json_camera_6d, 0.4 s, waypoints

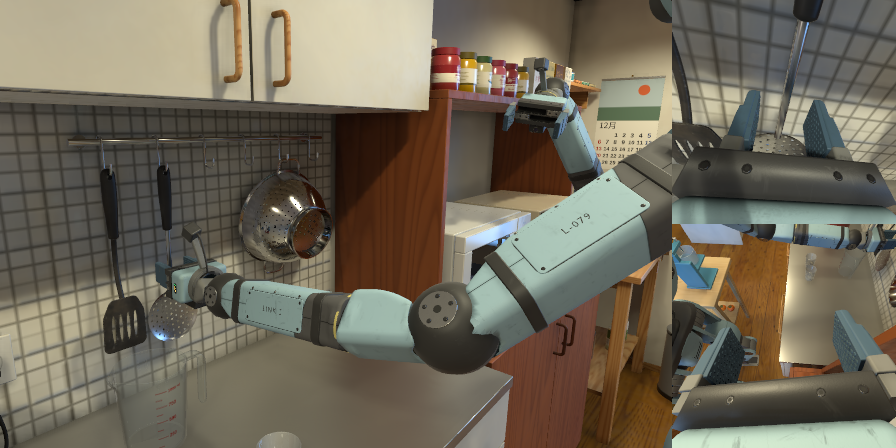R 425 -216 995, -54 56 -62, -83 -26 49, 94. L -309 88 881, -74 -19 64, 67 -14 73, 47. Camera 541, 1 -98 -21
{"right": {"position": [0.425, -0.216, 0.995], "rotation": [-0.110, -0.783, -0.613, -0.833, -0.263, 0.486], "gripper": 0.094}, "left": {"position": [-0.309, 0.088, 0.881], "rotation": [0.046, -0.972, -0.232, 0.667, -0.142, 0.731], "gripper": 0.047}}

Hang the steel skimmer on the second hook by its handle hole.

{"right": {"position": [0.425, -0.216, 0.995], "rotation": [-0.111, -0.783, -0.613, -0.833, -0.263, 0.487], "gripper": 0.094}, "left": {"position": [-0.220, 0.078, 0.797], "rotation": [-0.106, -0.990, -0.096, 0.667, -0.142, 0.731], "gripper": 0.047}}
